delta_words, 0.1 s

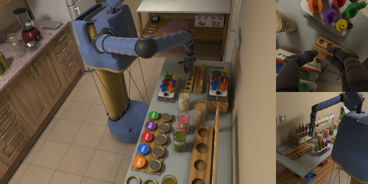R 273 1199 1465, 3 99 11, -16 -10 98, 24, tips 0 -24 177, 15 22 178, -15 22 178. Base. Camera 1397, -8 68 73, 99 11 0

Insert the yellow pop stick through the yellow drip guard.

R right 14 near 1 cw 9 open 1t500500500i500500500m500500500
